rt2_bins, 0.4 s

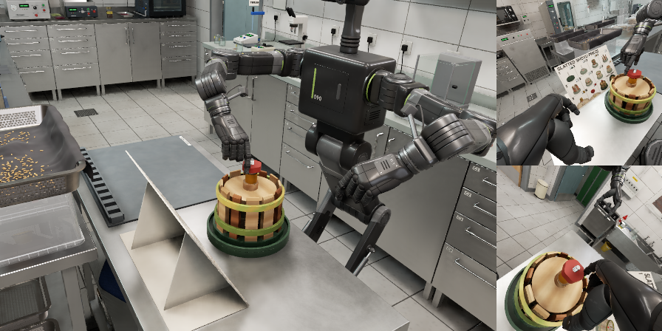R 528 86 228, 0 -1 -100, 0 100 -1, 58, tips 15 -1 124, 12 101 124, 7 44 74, -10 40 66, -21 39 59. L 481 462 292, -18 -39 -91, -91 42 0, 43, tips 15 -7 124, 15 -87 125, 6 -44 74, -10 -40 66, -22 -39 60. Base. Camera 1166 911 741, -57 -69 -45, -78 62 5

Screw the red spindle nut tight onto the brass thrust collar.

0 124 150 128 128 128 128 110 128 128 128 130 128 128 128 128 128 128 128 128 128 128 128 128 128 128 128 128 128 141 128 128 128 128 128 128 128 128 128 128 128 128 128 128 128 128 128 128
